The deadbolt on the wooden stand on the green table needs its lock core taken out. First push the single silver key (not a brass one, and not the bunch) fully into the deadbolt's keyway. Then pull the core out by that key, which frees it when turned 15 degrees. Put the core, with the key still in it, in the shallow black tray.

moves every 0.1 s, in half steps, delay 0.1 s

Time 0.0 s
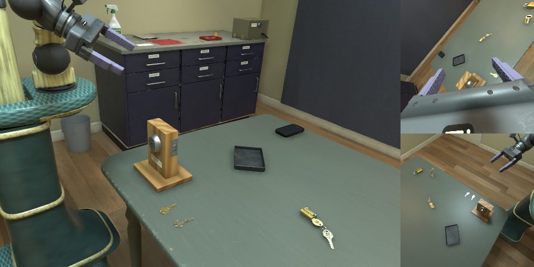C526 R460543433585551511496527404110e392470490

hold
R503508496
R507522493498498500500
R515542486498494500500
R520558481496492499500
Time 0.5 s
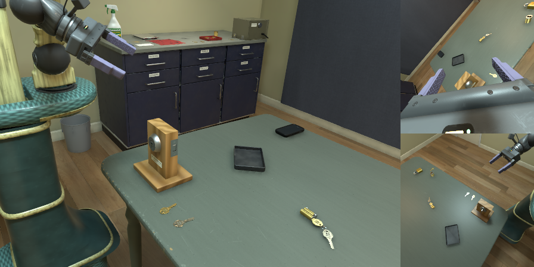C526 R462547431585551512498526403110e395472486

R525574474496490501500
R528584470494488501500
R531590465492488499500
R529592463492488499500
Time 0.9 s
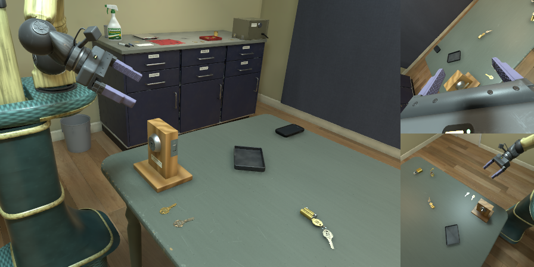C526 R468565425584551517507522403110e406481471

R529592463494486501500
R529590465494486501500
R529590463492486501500
R528590460490486498500
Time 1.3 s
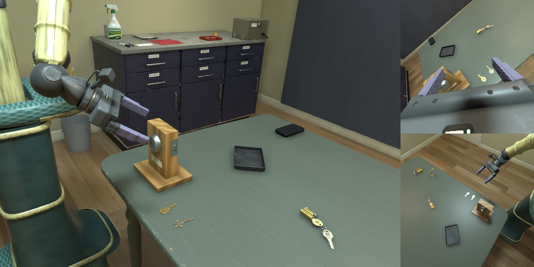C526 R474585417582553524517517403110e415497456

R529590463490484498500
R529590465490484500500
R528592467490482500500
R530592469490482500500
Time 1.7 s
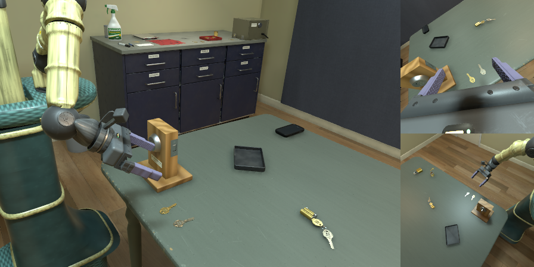C526 R481605409578554530530509405110e422516443

R531594473490480500500
R532594479488480500500
R528588489490482500500
R525574496492486499500
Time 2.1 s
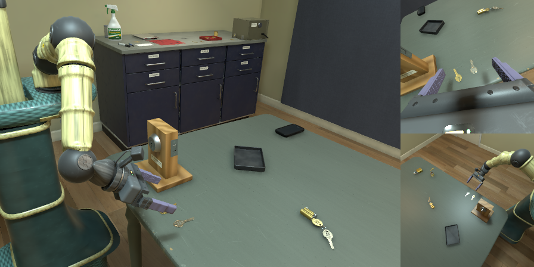C526 R487625404573557538544502410110e427537436

R520556502494492499500
R513538504
R508520503
R502508500
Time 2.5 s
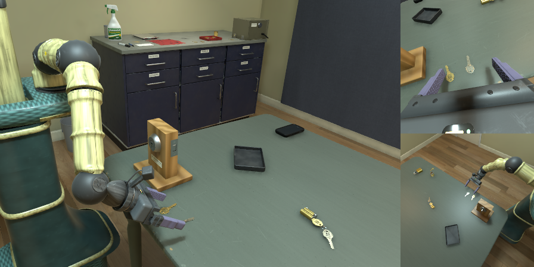C526 R491634405572557539547500412110e429546435

R500502500500500500500
hold
R500498500
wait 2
R500502500500500500460
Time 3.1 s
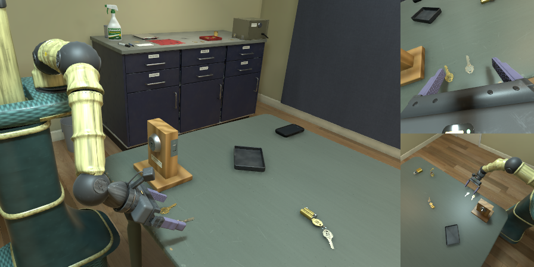C526 R491634405572557539547500412110e429546435

R506508503500500500460
R513516506500500500460
R519524509500498500463
R520530512
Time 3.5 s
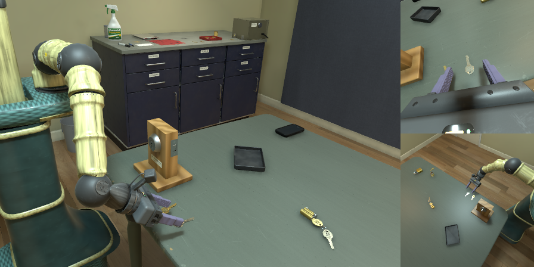C526 R493637406572557539548500412052e430549435

R517530509
R511526506
R506520503
R502514502500498500500
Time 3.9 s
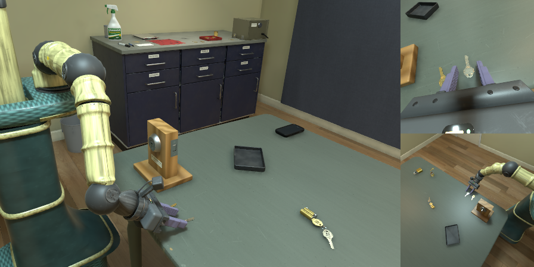C526 R496643407572557540548500412044e431555435

R500508500
hold
hold
hold
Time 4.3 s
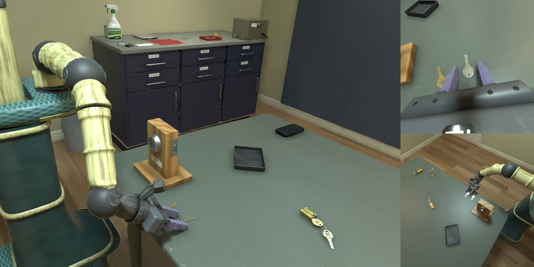C526 R496644408572557541549500413044e431556435

hold
R498504500500502502476
hold
hold
hold
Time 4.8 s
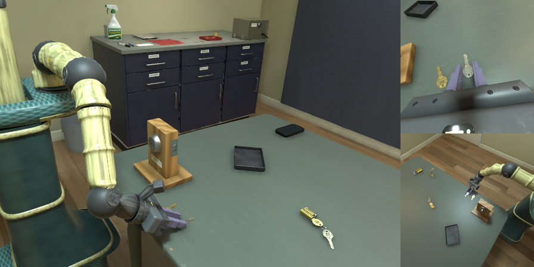C526 R496644407572557540548500412025e431556435

hold
R500504502500498500492
hold
hold
R498492502498500500500
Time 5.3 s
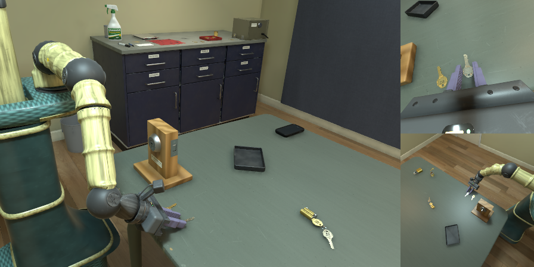C526 R496644407572557541549500413025e431556435

R496478501494498497500e502476502
R494466501490496488500e500470502
R491464503485492481500e490468498
R487464506482488476500
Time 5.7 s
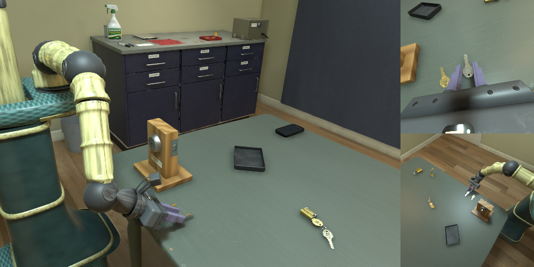C526 R494638408575554539551490415025e430550435

R484460509480486474500
R479462515479488472500
R476466518479488472500
R474468522477486471500
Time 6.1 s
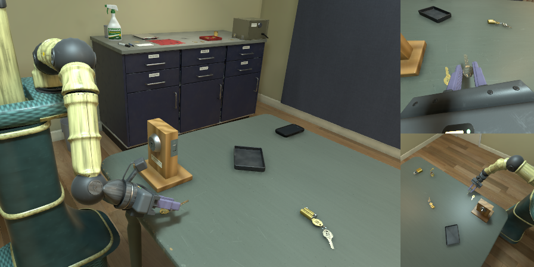C526 R490630411581544538554466423025e425542433

R471470523476486473500
R469472527479486472500
R468476529479486472500
R468478531479486472500
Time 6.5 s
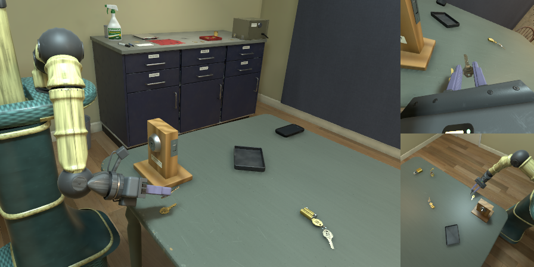C526 R484624416586533539552443436025e419538431

R467480535477486471500
R465482536477486471500e489494496
R465482536479486472500e506498503
R467484537478486474500e504502501
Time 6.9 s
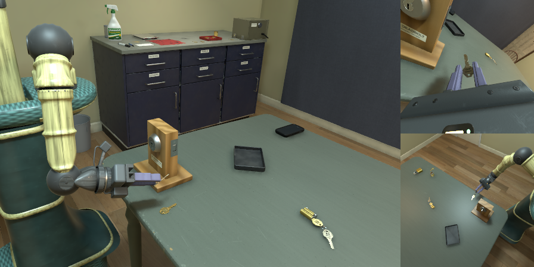C526 R476620424588522543543423453025e416536431

R469488539479486472500e494502497
R469488539477486471500e504510499
R470490541477486471500e510510502
R474492542479486472500
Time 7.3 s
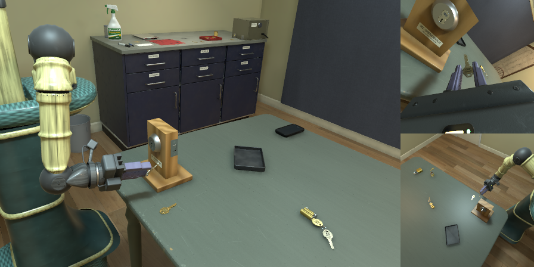C526 R470618432587512549529409471025e417537431

R474494542479486472500
R476494540477486471500
R481496539478486474500
R486496532482488476500
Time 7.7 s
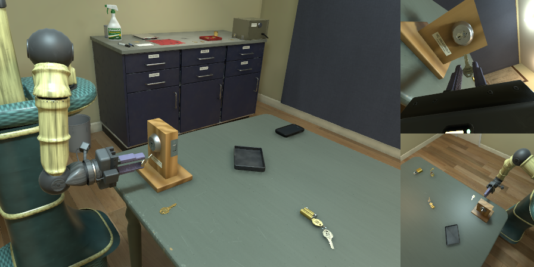C526 R465617441583503556511401489025e415539429

R491496527485490481500
R494498521488494486500
R497500518492496490500
R498500512
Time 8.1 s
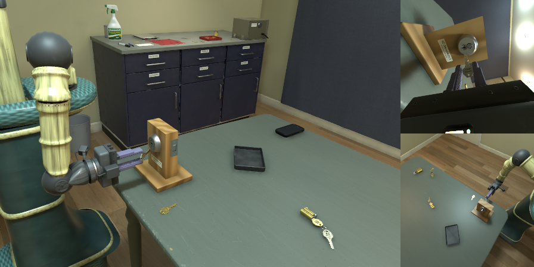C526 R463616446580499560500400498025e415541429

R500500510
hold
hold
hold
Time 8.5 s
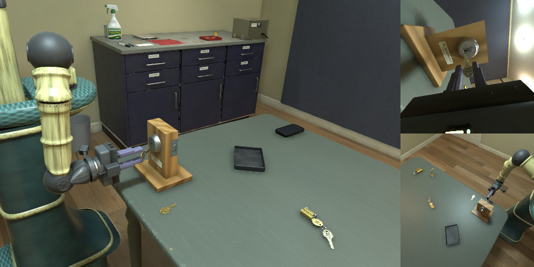C526 R463616447580499560499400499025e415540429

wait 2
R501500504500498500500
R504500509
R504500509
R503498509
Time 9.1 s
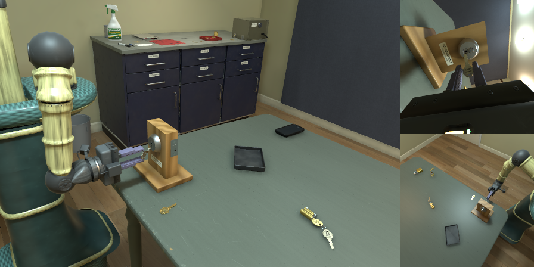C526 R464616449579499561499400499025e416540429

R503498507502500498500
R503500507
R501500504500500500500
R499500504500502500500
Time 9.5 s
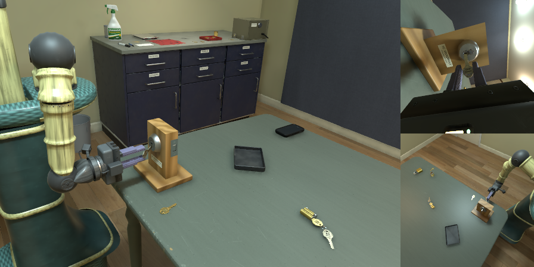C526 R464616450579498561499400498025e416541429

R495500503500512500500
R493500507500524500500e492490499
R490498508500532502500
R492498509500534502500
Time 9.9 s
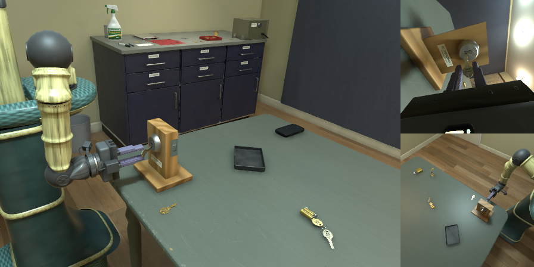C526 R463616451588498547499400498025e414539429

R492498511500534500500
R492498513500534498500
R494498513500536498500
R496498513500534500500
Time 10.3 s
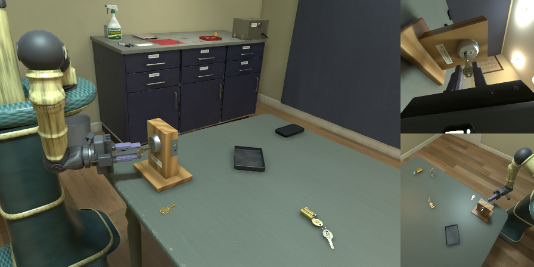C526 R461616453598498522498400499025e410540427

R496500513500530500500
R498500512500526500500
R499500506500516500500
hold
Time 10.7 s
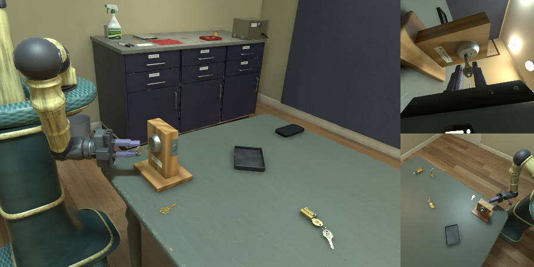C526 R461616455600499503499400499025e409544426

hold
hold
R503498505500506500500
R506498509500510498500
R510500512500508498500
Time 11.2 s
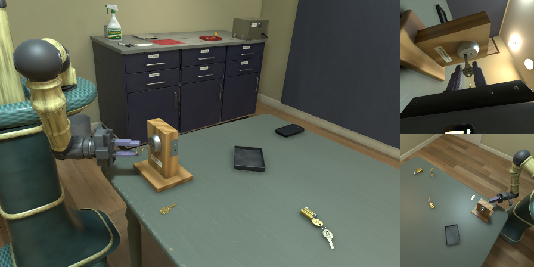C526 R461616455600499501499400499025e410544425

R512500512
R516500513
R518500513
R518498513
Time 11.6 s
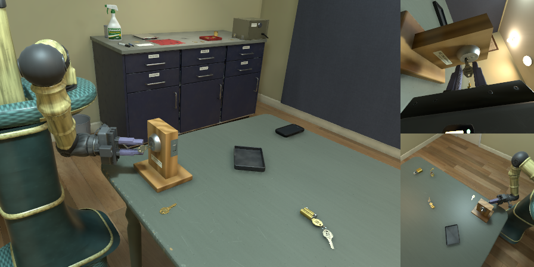C526 R464616458600498497498400499025e412547426

R518498513
R514498511
R509498508
hold
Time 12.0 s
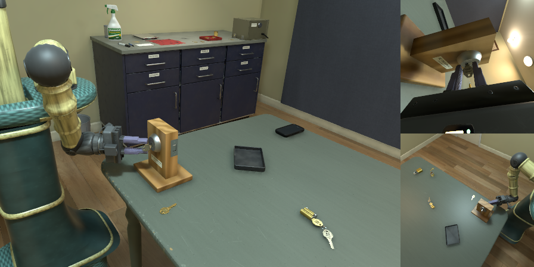C526 R466616460600498497498400499025e414547427

hold
hold
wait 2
R504498503500498500510
R504498503500498500506
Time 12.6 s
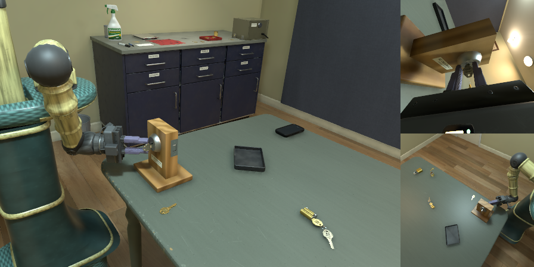C526 R467616460600498497498400499034e415547427

R502500502
hold
R500500498
R499500492
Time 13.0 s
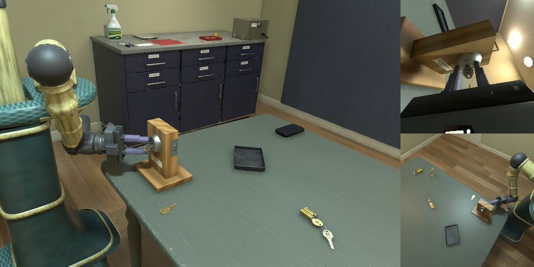C526 R467616460600498498498400499031e415547427

R500500490
hold
hold
hold
R498500500500500500469
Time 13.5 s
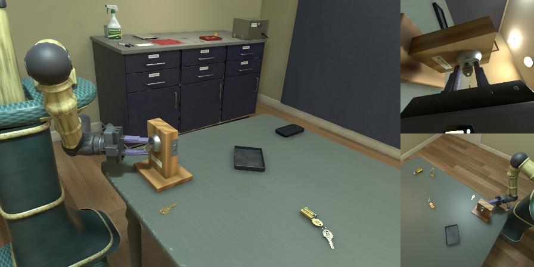C526 R467616459600498498498400499031e414546427

hold
hold
hold
R500498500506500503500
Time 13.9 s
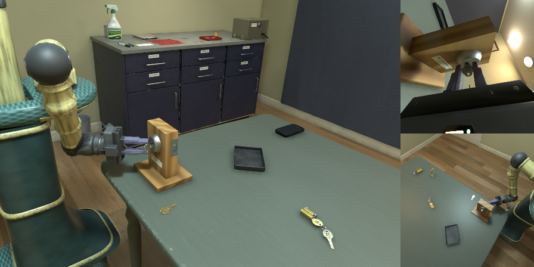C526 R467616459600498498498400499025e414546427

R500498502516500511500
R502498502523500518500
R500498502527500519500e520448522
R500498502523500516500
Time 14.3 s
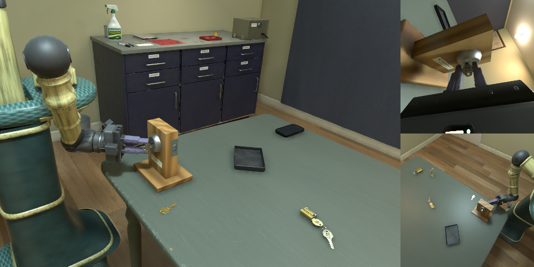C526 R467616459600508498508401486025e416538430

R502498500518500513500e513464519
R500498500511500508500
R498500498e509492508
R493500495e515500509
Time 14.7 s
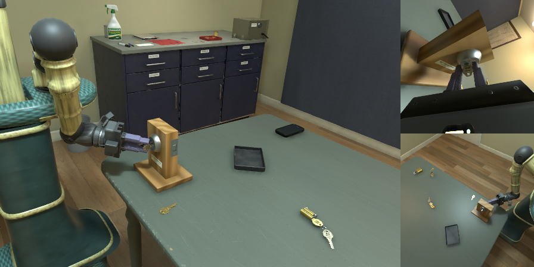C526 R467616459599517499516404475025e418533432

R484500489e511498506
R484498489500500500500e504498503
hold
hold
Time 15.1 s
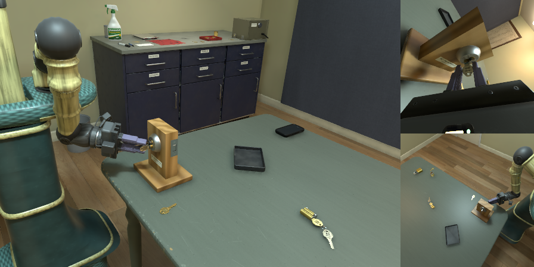C526 R464616457599516500516404475025e419533433

hold
R498500498
R491500492
R482500487
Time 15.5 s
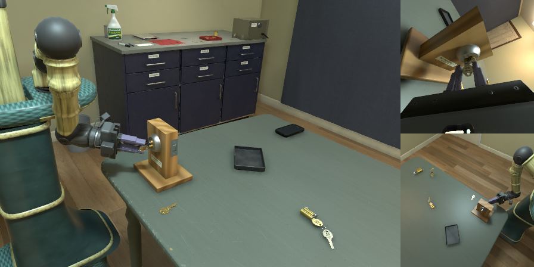C526 R464616457599516500516404475025e419533433

R473498481
R468496476
R468478474
R470456472502500500500e485450516
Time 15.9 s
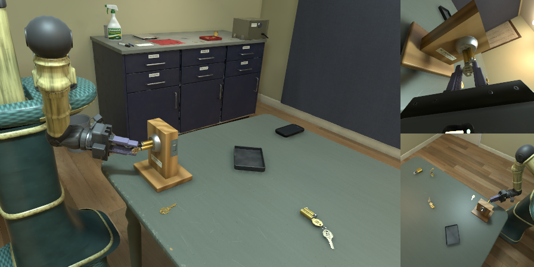C526 R457614452599517500516404475025e413530431

R469434470508502503500e490418535
R474418467515504507500e481394549
R486410467523508510500e493382574
R503412474528510511500e496382589
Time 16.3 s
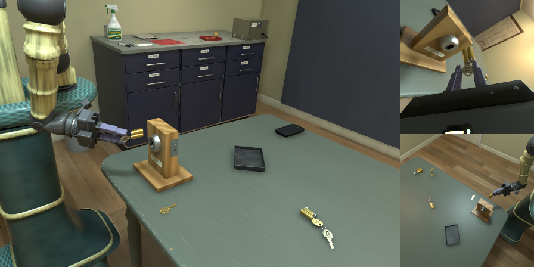C526 R451598445598522499520409465025e411508442

R527418487532510514500
R542426493532510514500
R560436507532510514500
R578446518532510512500
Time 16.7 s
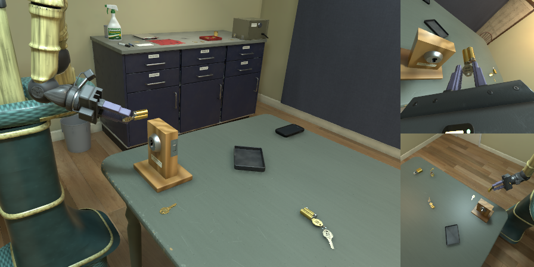C526 R460582444595532499526422443025e409487464

R588458528528510511500
R591470535526508511500
R590482541525508511500
R592492543523506510500
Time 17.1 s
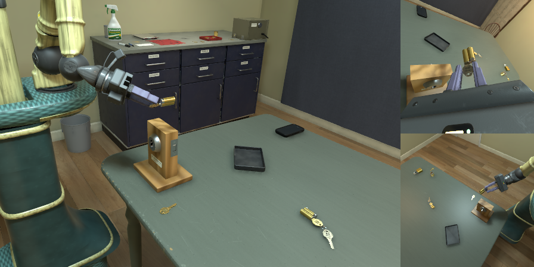C526 R480575451591541500528438427025e411480479

R593502547521506510500
R591508547521506508500
R589514549521506508500
R589520549519506508500
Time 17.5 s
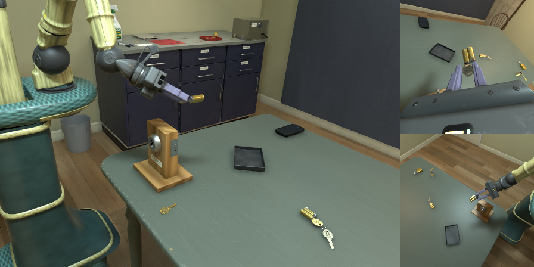C526 R500577461588547503528453417025e419481485

R586526550517506507500
R584532550517504507500e548530503
R581538549517504507500
R579544547517506507500
